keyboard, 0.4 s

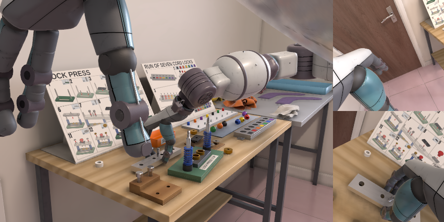R -21 361 878, 0 100 0, -82 0 58, 34, tips 21 32 153, 34 86 154, 9 86 154. L -87 81 269, 0 100 0, 88 0 -47, 119, tips 22 14 152, 30 -130 154, 6 -130 154. Base. Camera 387, 0 24 97, 100 -2 0

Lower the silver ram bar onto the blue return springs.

R> d13 r71 s2 q3 x15
